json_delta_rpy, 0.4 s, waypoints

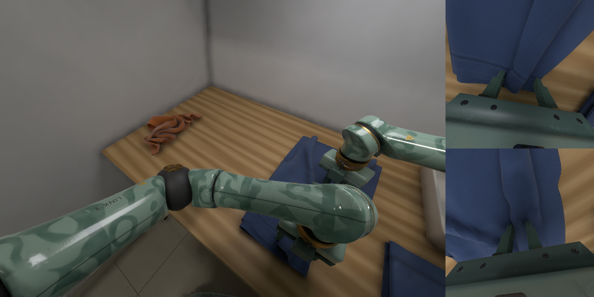R 482 -298 801, -8 -7 -99, -77 -63 11, 25. L 306 -150 813, -1 -1 -100, -51 -86 1, 60. Base. Head 7 47. Camera 194 9 1260, 67 8 -74, 12 -99 0

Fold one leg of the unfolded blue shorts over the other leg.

{"right": {"position": {"x": -3.5, "y": -2.5, "z": 0.0}, "grip": 0.16}, "left": {"position": {"x": 0.0, "y": -0.1, "z": 0.0}, "rotation": {"roll": 0.0, "pitch": 0.0, "yaw": 0.1}}}
